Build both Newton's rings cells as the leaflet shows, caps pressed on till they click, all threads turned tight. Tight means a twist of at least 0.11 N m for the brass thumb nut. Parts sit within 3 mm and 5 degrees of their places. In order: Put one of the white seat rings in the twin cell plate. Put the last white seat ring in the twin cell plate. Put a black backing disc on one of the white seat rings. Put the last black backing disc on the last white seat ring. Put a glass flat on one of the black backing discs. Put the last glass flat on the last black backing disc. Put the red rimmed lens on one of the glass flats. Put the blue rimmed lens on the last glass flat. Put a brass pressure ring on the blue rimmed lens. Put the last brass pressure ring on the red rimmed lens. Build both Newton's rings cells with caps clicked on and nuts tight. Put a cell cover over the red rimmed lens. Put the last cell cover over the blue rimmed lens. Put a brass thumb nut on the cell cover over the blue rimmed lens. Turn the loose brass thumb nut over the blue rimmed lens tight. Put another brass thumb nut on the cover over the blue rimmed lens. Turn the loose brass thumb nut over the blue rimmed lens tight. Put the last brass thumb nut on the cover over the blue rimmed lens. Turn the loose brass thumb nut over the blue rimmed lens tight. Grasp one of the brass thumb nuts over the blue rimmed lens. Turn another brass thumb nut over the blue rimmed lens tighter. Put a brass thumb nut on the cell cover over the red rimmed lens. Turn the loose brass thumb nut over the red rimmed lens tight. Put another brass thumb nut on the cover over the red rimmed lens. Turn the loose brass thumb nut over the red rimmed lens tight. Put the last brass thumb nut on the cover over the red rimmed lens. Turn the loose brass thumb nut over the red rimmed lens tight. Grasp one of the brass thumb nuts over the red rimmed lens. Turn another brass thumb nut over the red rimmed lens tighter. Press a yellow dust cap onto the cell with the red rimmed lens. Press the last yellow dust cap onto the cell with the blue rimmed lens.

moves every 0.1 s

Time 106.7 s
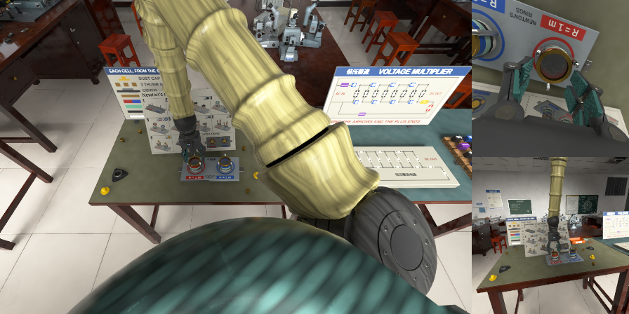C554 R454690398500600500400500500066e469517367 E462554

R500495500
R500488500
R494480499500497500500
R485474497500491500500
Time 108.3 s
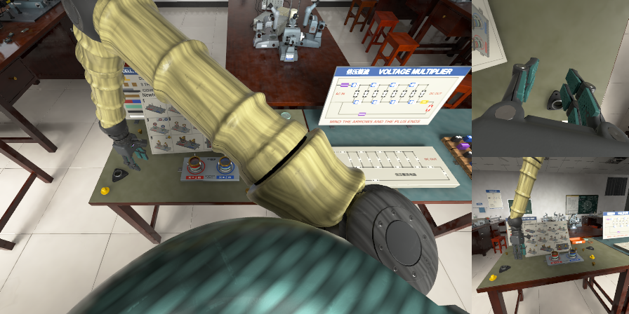C554 R390687388501600499474500403050e449529354 E462554

R452507493500472501500
R455506492500474501500
R462504493500478501500
R474503495500484501500
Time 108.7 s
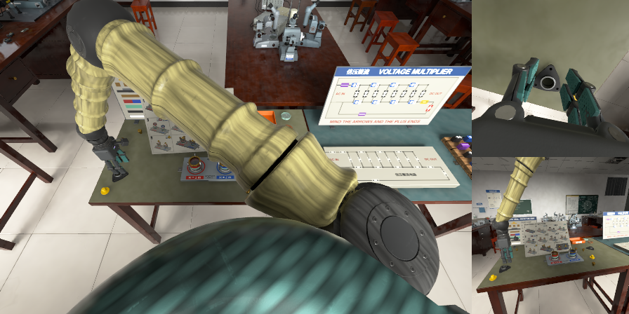C554 R372689385501600499511499401050e444540353 E462554

R486502498500491501500
R494501499
hold
hold
hold
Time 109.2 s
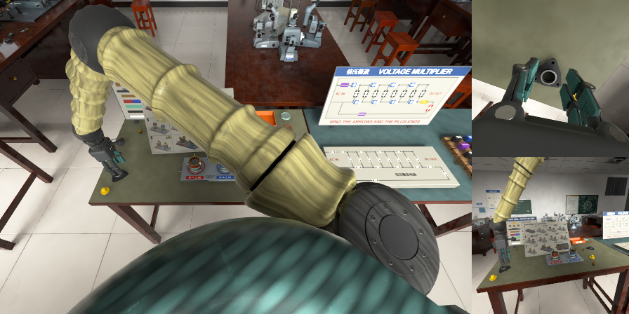C554 R369690384500600499516499401050e443543353 E462554

hold
hold
R501500501
hold
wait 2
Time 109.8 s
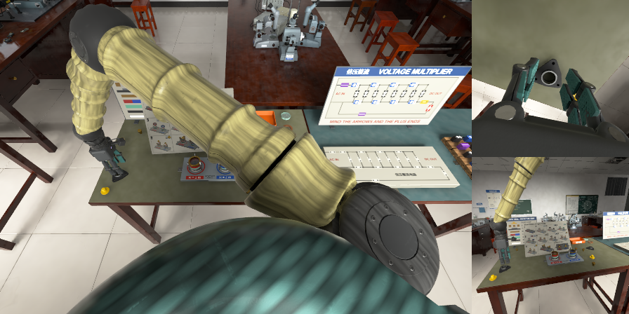C554 R369690385500600499516499401050e443543353 E462554

R500505499
R500511498
R500518498
R499522499
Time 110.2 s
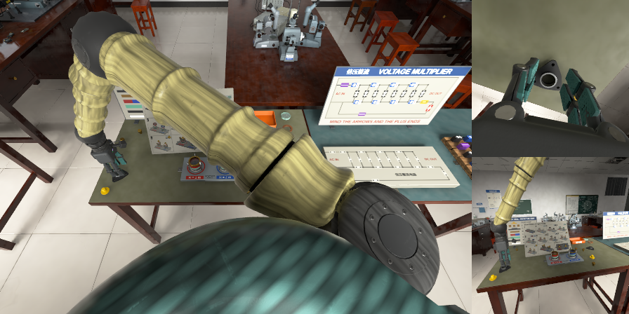C554 R369694384500600499516499401050e442547353 E462554

R500520498
R500513499501500500500
R500506499
hold
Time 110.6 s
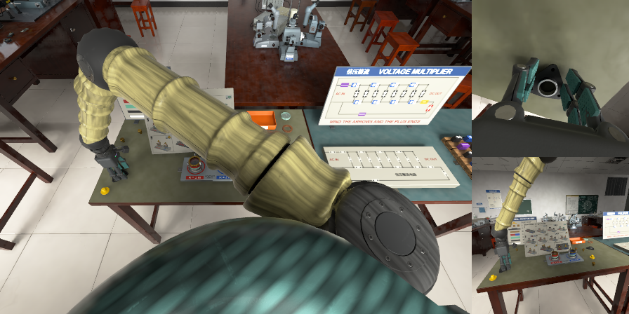C554 R369701384500600500516500401050e441552353 E462554

hold
R500500500500500500476
hold
hold
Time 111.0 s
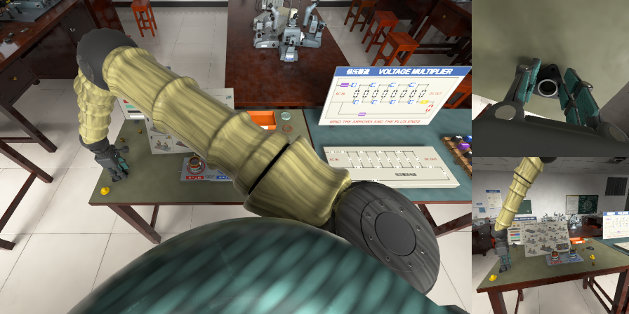C554 R369701384500600500516500401044e441552353 E462554

hold
hold
hold
R508497500500501500500
R517495501500504500500
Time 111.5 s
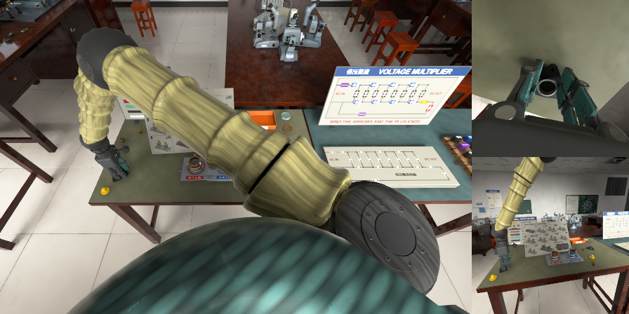C554 R371701384500600500515500401035e442551353 E462554

R528490503500507500500
R539488503500508500500
R545485503500509500500
R548485503499510499500
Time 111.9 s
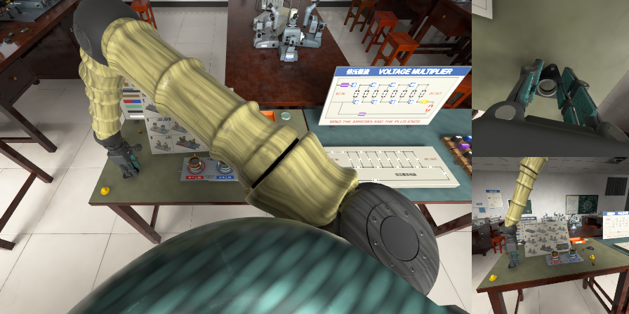C554 R386696385499600501503501400035e447538355 E462554

R548485503499511499500
R548485503500511499500
R549485503500511499500
R549485503499511499500
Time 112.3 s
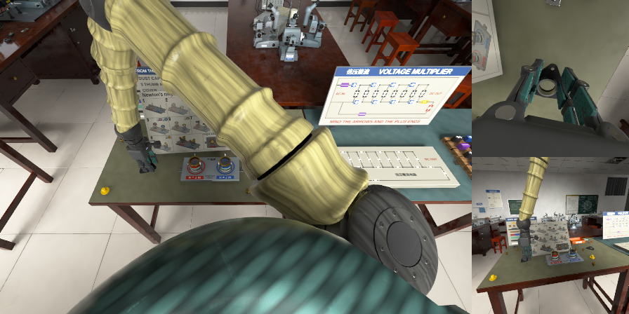C554 R408689387500600500486500401035e455525358 E462554

R548485503499510499500
R548485504500510500500
R548485503500511500500
R549485503500511499500
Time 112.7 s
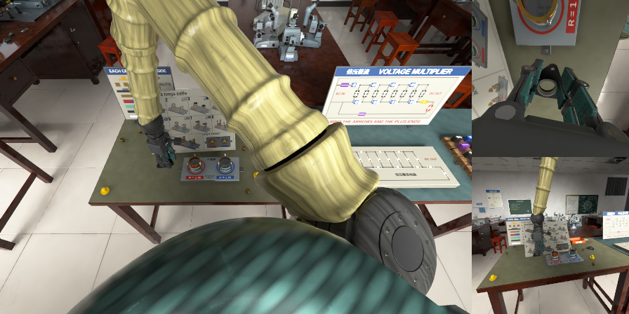C554 R429683388499600500470500405035e465513361 E462554

R548485503500510499500
R548486504500510499500
R546491504499510499500
R542498503499510500500
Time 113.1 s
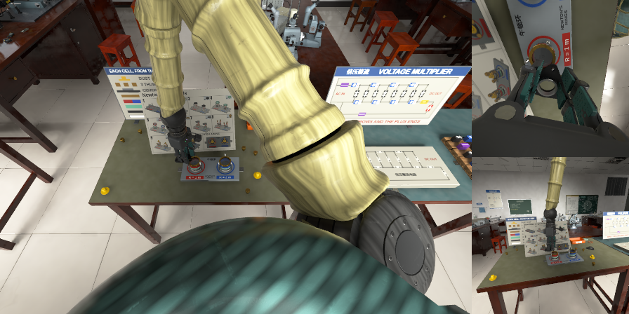C554 R450678390500600500456500410035e476505365 E462554

R528506503500506500500
R513511502500503499500
R503508501
R499502500
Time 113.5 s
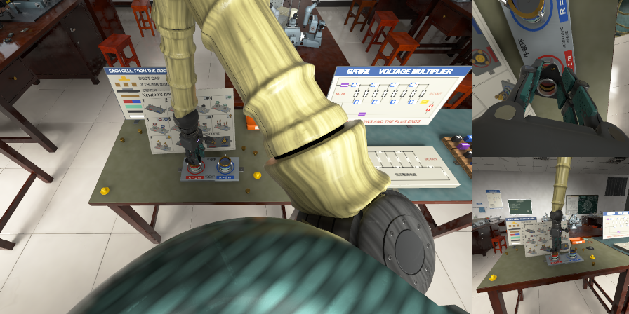C554 R458681390500600499450499414035e479507368 E462554

hold
hold
R500504500
R500508500500499500500
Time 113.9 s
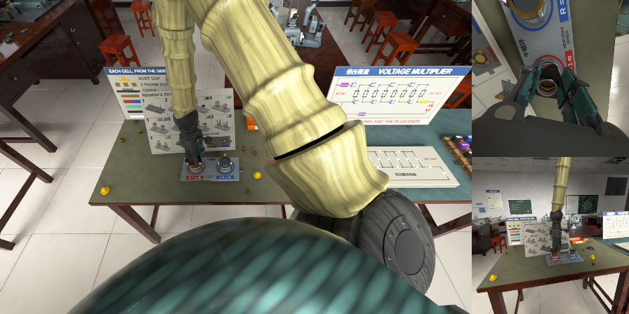C554 R458681390500600500450500413035e478508368 E462554

R500509499
R500507499
R500507500
R500507500
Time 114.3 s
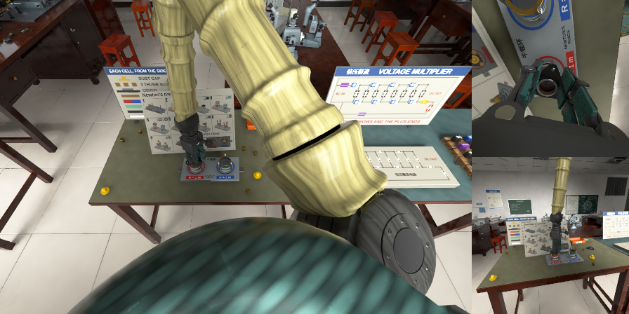C554 R458685390500600500451500413035e477511369 E462554

R500505499
hold
hold
R500500500500500500511
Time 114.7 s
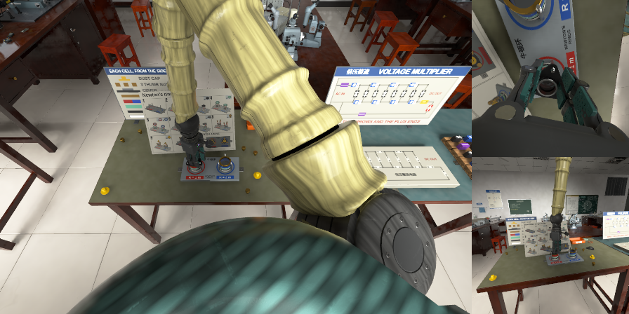C554 R458686390500600500451500413035e477512370 E462554

hold
hold
hold
hold
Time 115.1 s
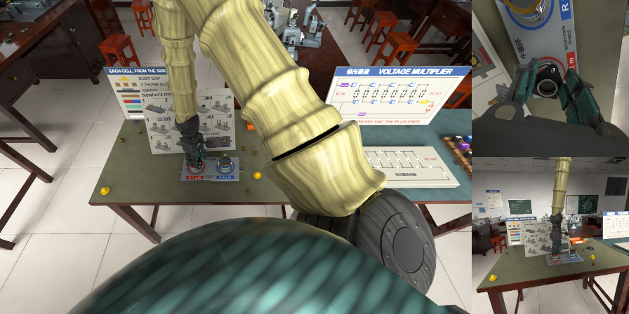C554 R458686390500600500451500413046e477512370 E462554

R500492500
R501484500
R508476503
R518474506500499500504
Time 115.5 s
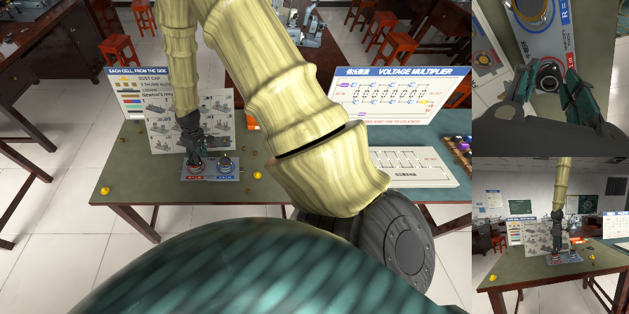C554 R461679391500600500451500413046e480506368 E462554

R532484512500498500500
R543498516500498500500
R547505518500498500500
R546505517500498500500
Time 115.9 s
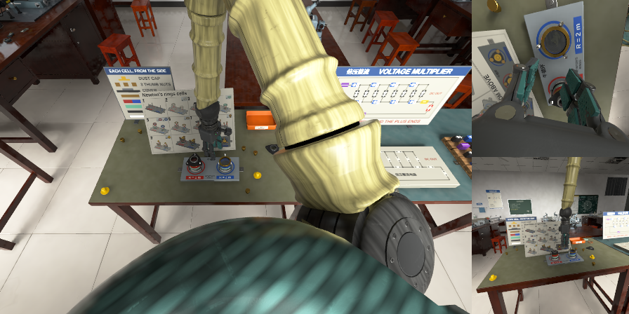C554 R479677398500600500454500411050e494503373 E462554

R546504516500497500500
R547504516
R546504517500498499500
R546505518500497499500
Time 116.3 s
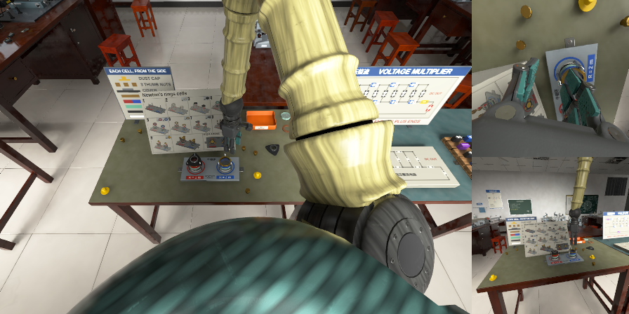C554 R500679406500600500457500410050e512504381 E462554

R546505517
R546504517500498500500
R546504517500498500500
R546504517500498500500
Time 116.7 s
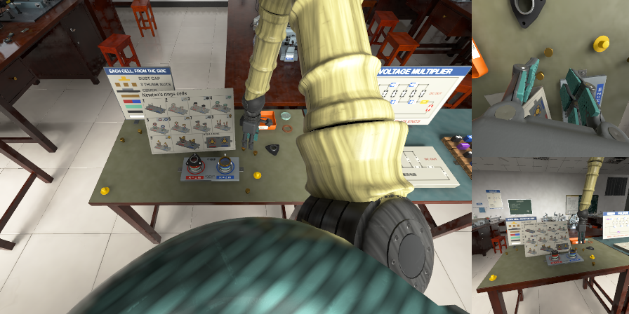C554 R521682414500600499460499408050e532507386 E462554

R546504517501497499500
R546505517
R542509515500498500500
R536514513500498500500
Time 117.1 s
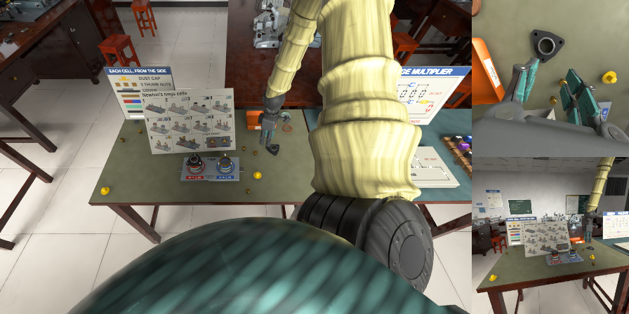C554 R539684420500600499463499407050e551511389 E462554

R523516509
R510514504
R502508500
hold
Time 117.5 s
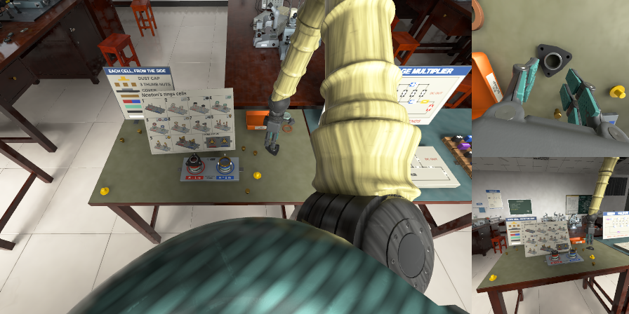C554 R545691422500600500464500407050e556517390 E462554

hold
hold
R500505501
R500512501
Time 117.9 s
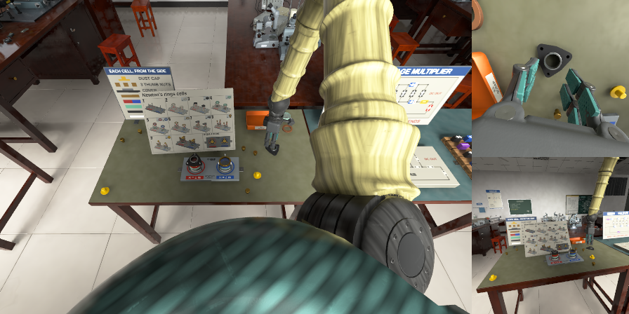C554 R545692423500600500464500407050e555518391 E462554

R500518500
R499521499
R500519499
R500513500
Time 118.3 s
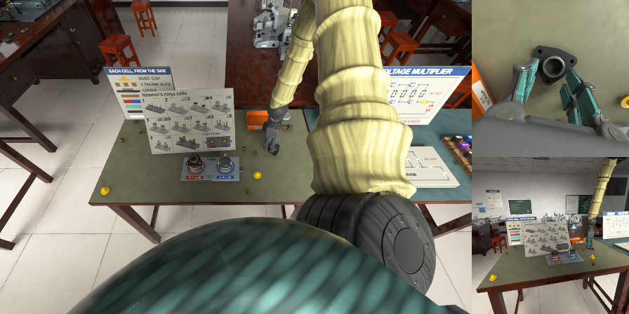C554 R545700423500600500464500407050e554526394 E462554

R499506500
hold
hold
R500499499500500500476
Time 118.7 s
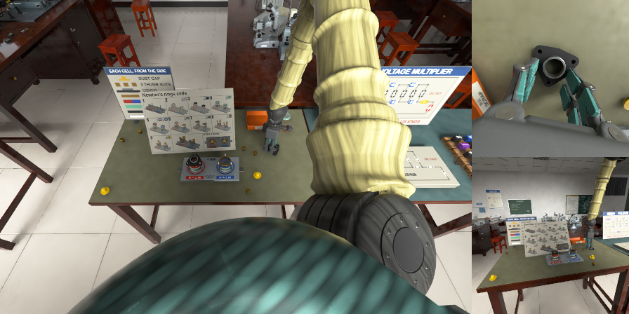C554 R545701423500600500464500407050e554527395 E462554

hold
hold
hold
hold
hold
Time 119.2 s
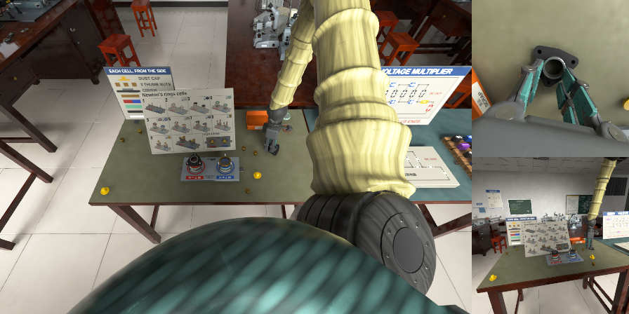C554 R545702423500600500464500407035e554527395 E462554

hold
hold
R499499499
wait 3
R499491499
R497484498500501500500
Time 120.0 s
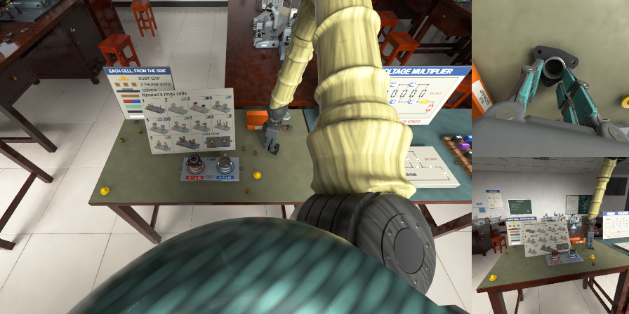C554 R545700423500600500464500407035e554526394 E462554

R486479493500508500500
R472477487500517500500
R462479482500522499500
R457482481500525499500
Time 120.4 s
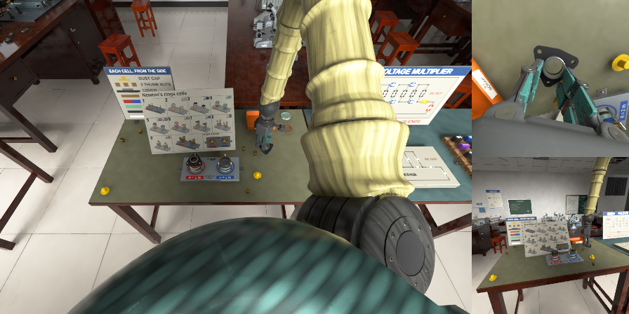C554 R532690417500600500440500420035e542516391 E462554

R457484480500527500500
R457484479500527500500
R457484479500527500500
R456483480499527500500
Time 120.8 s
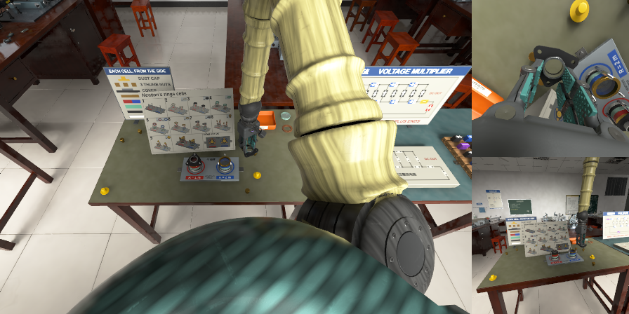C554 R513683408500600501413501451035e520509385 E462554

R456483480499526500500
R456484479500526500500
R459489481500525500500
R462496483500523500500
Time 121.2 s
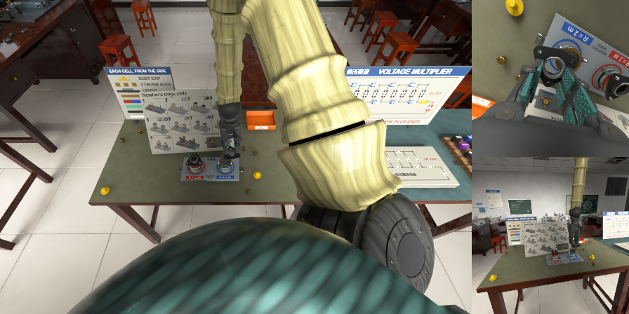C554 R494678400500600500401500489035e502502377 E462554

R475505488500516500500
R488510494500507501500
R496508499500502501500
hold
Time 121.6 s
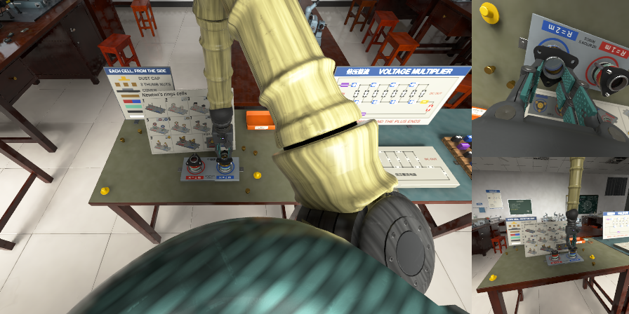C554 R488681397500600500400500500035e494505375 E462554

hold
R500499499500500500500
R500500499
R501504500
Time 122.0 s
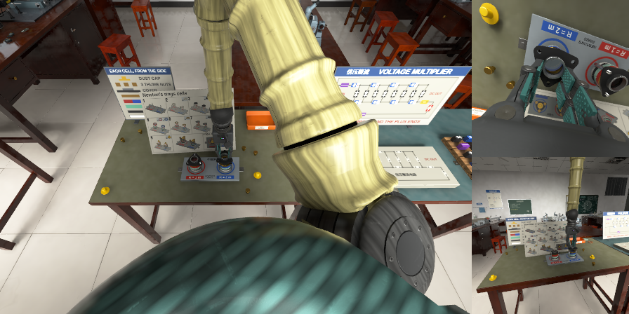C554 R489681397500600500400500500035e495505375 E462554

R501507500
R500508500
R499508500
R500508499
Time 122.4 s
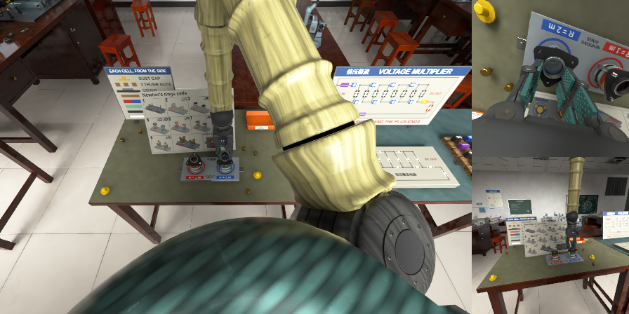C554 R489685397500600500400500500035e494508377 E462554

R500507499
R500504500
hold
hold
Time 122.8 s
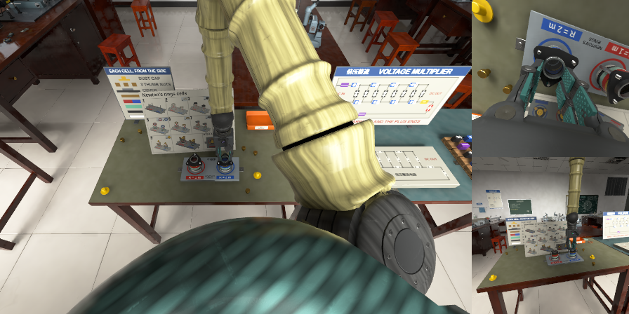C554 R489686397500600500400500500035e494510378 E462554

R499500499500500500511
hold
hold
hold
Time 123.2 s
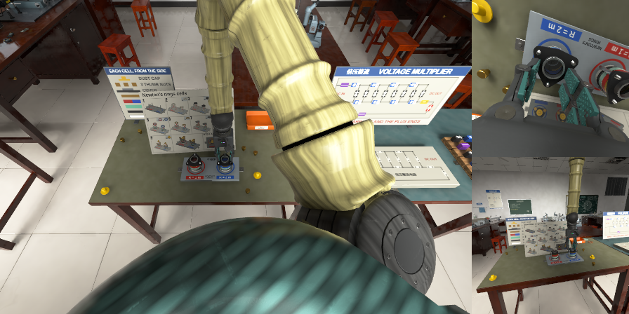C554 R489687397500600500400500500046e494510378 E462554

R500498500
R500493500
R503487501
R515486506
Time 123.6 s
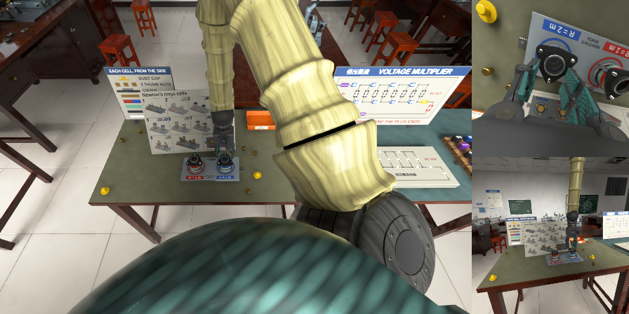C554 R489684397500600500400500500046e495508377 E462554

R529489511500500500490
R539496515
R544502518
R545503519
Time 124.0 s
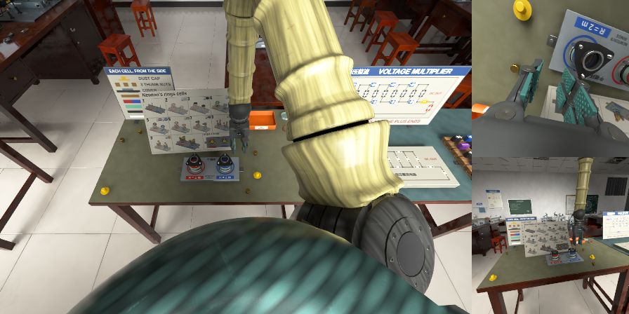C554 R507682405500600500400500500036e509506381 E462554

R544503518
R541507516
R535513514
R522515509
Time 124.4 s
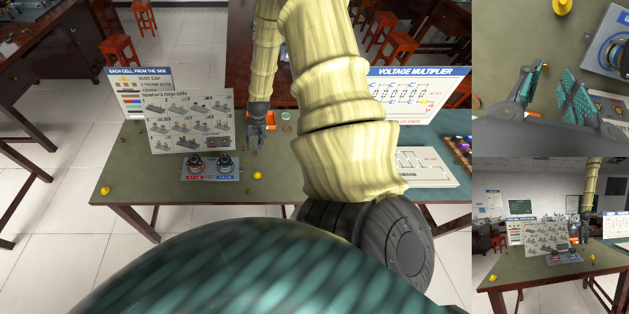C554 R524686412500600500400500500036e525510387 E462554

R510514504
R502508500
hold
hold
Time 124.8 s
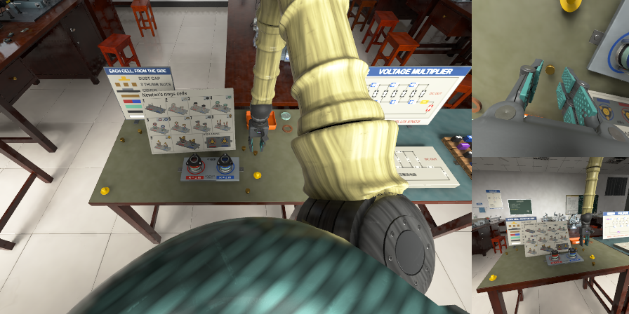C554 R526689412500600500400500500036e527513389 E462554

hold
R500505500
R500511500
R500518500
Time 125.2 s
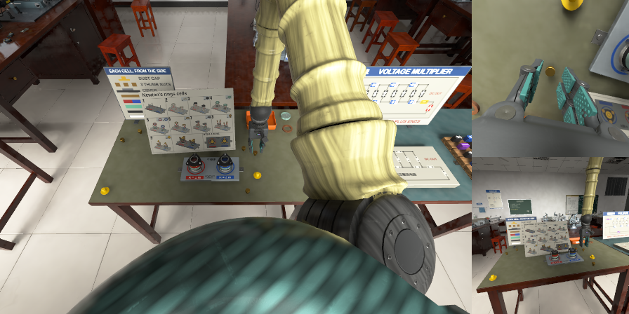C554 R526692412500600500400500500036e527515390 E462554

R500523501
R500520500
R499513500
R500506499
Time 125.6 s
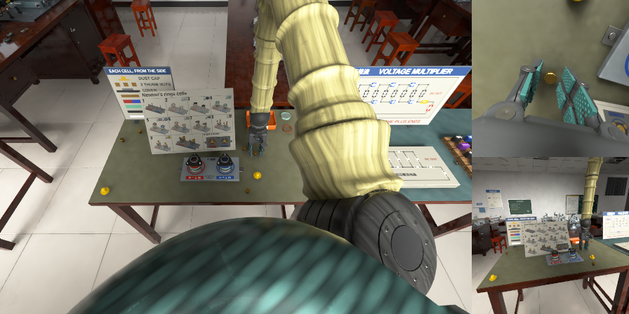C554 R526700413500600500400500500036e527523393 E462554

hold
hold
R499499499500500500464
hold
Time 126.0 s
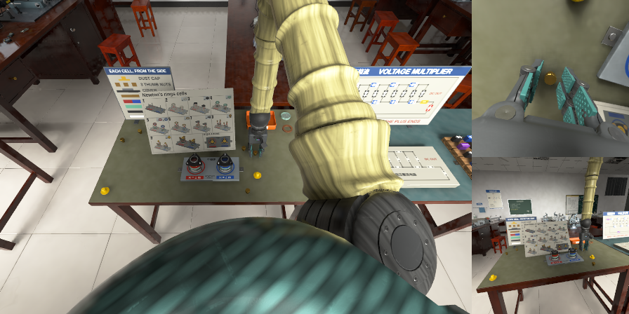C554 R526700413500600500400500500030e527524393 E462554

R500500500
hold
hold
hold
R499492499
